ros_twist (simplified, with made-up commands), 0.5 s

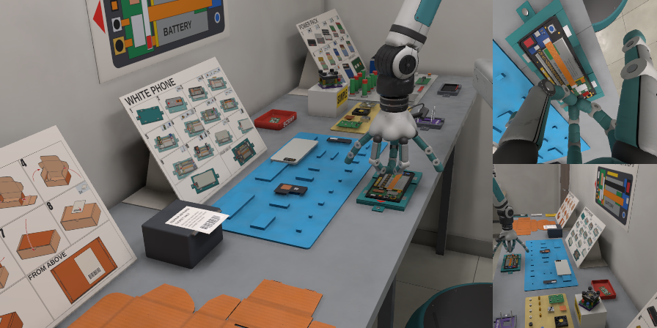R 396 217 63, 0 1 -100, 21 98 1, 2, tips 0 -8 133, 102 -33 138, 6 7 133, -7 7 134, -101 -33 138. Base. Camera 519 1361 576, 16 -90 -39, -99 -15 -6

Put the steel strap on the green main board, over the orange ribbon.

twist: {linear: {x: 0.000, y: 0.002, z: -0.026}, angular: {x: -0.01, y: -0.01, z: -0.10}}
gripper: {position: 0.000}
thumb: {thumb_x: 0.000, thumb_y: 0.000, thumb_z: 0.000}
index: {index_x: 0.000, index_y: 0.000, index_z: 0.000}
middle: {middle_x: 0.000, middle_y: 0.000, middle_z: 0.000}
ring: {ring_x: 0.000, ring_y: 0.000, ring_z: 0.000}
little: {little_x: -0.002, little_y: 0.000, little_z: 0.000}
cmd_vel: {linear: {x: 0.000, y: 0.000}, angular: {z: 0.000}}
